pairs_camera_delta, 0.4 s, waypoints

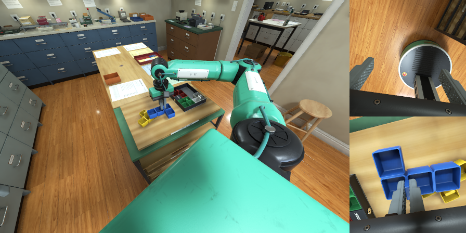R -64 -55 633, -1 67 74, -88 35 -33, 7. L -442 201 241, 0 66 75, 73 -51 45, 110. Camera 568, 0 -66 -75

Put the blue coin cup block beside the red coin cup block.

R: position x=+67 y=-117 z=+104 rotation rx=+0.6 ry=-1.5 rz=-1.6 grip=-7 | L: position x=+0 y=+0 z=+0
